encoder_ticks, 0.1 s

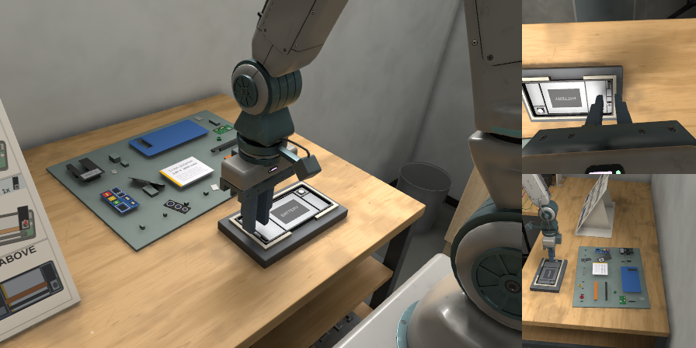R joints -3 19 1 137 -1 24 1, 393 21 48, 0 0 -100, -6 100 0, 19. Torso joints 528. Camera 33 378 479, 59 -58 -56, -67 -74 7
2013,2261,2054,3611,2042,2321,2056,19,528

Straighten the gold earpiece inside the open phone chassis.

2046,2250,2091,3614,2015,2330,1945,19,528
